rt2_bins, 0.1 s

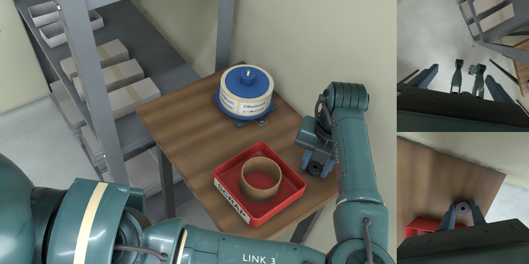R 354 -546 19, 1 0 -100, -33 -94 0, 33. L 388 152 268, 0 0 -100, 0 -100 0, 110. Base. Camera -138 -362 712, 62 9 -78, 15 -99 1

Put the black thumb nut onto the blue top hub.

0 130 130 134 128 128 128 254 128 128 128 128 128 128 0 128 128 128
